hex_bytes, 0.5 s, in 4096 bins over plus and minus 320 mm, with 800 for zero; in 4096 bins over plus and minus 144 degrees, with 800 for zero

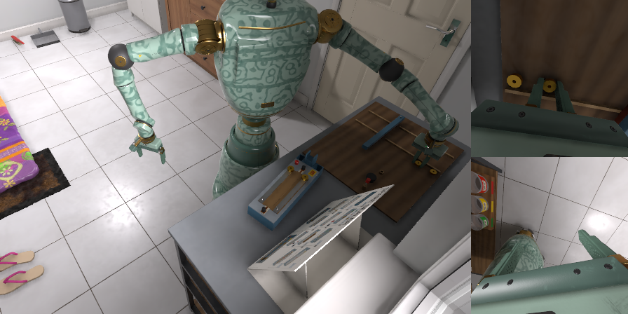R -354 1116 1016, 0 100 0, -94 0 34, 110. L 794 974 891, 0 100 0, -65 0 76, 24. Base. Camera 1798, 2 73 68, 100 -3 0

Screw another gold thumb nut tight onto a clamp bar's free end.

80080080080080080000080180B7AB800800800FFF800800800
